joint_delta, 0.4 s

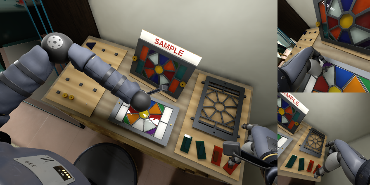R joints 11 107 -1 118 91 -59 32, 460 -402 249, 0 0 -100, 100 0 0, 72, tips 15 -12 123, 15 106 124, 6 44 74, -10 40 66, -21 39 60. L joints 94 -1 -112 89 73 -97 151, 503 -15 36, 5 -4 -100, -54 -84 1, 4, tips 15 -33 124, 16 -61 125, 7 -44 74, -10 -41 64, -21 -39 59. Torso joints 671. Base. Camera 270 -194 708, 34 25 -91, 54 -84 -3

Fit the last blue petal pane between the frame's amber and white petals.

R499501501501500500501499t500500500i500500500m500500500r500500500l500500500 L521534506533497501475499t500500500i500500500m500500500r500501502l500500500 B500500500
